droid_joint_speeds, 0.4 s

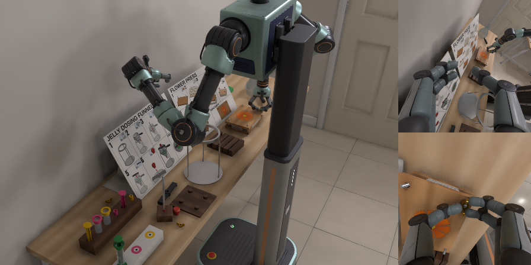R joints -48 39 109 30 -57 170, 155 -394 49, 0 0 -100, -91 -41 0, 7, tips 0 -13 129, 12 14 130, -12 8 130. L joints 2 30 124 83 -92 63, 399 134 388, 6 -80 -59, -89 -32 34, 25, tips 0 22 145, 12 -20 146, -12 -21 146. Torso joints 914. Base. Camera -539 1472 1229, 41 -72 -56, -87 -50 1

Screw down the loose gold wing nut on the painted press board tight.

[0.00, 0.00, 0.00, 0.00, 0.00, 0.00, 0.89, 0.000, 0.000, 0.000, 0.000, -0.005, 0.000, 0.000, 0.012, 0.000, 0.00, 0.00, 0.00, 0.00, 0.00, 0.00, 0.80, 0.000, 0.000, 0.000, 0.000, 0.000, 0.000, 0.000, 0.000, 0.000, 0.000, 0.000, 0.000, 0.000]
